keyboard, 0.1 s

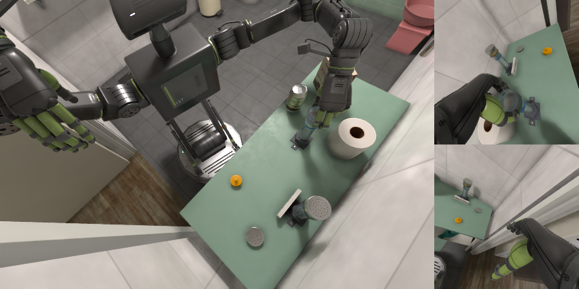R -317 293 202, 0 100 0, 53 0 -85, 96, tips 15 -12 123, 21 106 124, 4 106 125, -13 107 122, -28 104 102. L 241 557 326, 0 100 0, 19 0 98, 48, tips 22 -16 125, 22 -80 125, 5 -78 125, -10 -40 60, -21 -40 54. Camera 743, -12 91 40, 99 14 0

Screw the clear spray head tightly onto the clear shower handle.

L> x14 thumb 3 18 6 index 0 -9 2 middle 0 -8 3 ring -1 0 1
